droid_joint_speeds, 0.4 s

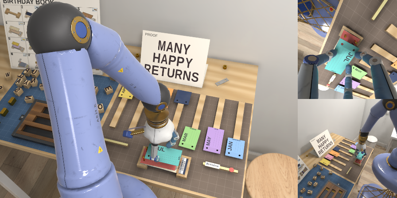R joints -33 33 -39 136 50 26 -49, 372 -14 73, -1 -1 -100, 100 0 -1, 48, tips 0 -39 147, 24 17 150, -22 17 149. Torso joints 580. Base. Camera -57 -171 896, 58 24 -78, 30 -95 -7

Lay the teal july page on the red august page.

[-0.01, -0.04, 0.14, 0.08, 0.16, -0.14, -0.02, 0.77, 0.000, 0.000, 0.000, 0.000, 0.000, 0.000, 0.000, 0.000, 0.000, 0.000, 0.000, 0.000, 0.000]
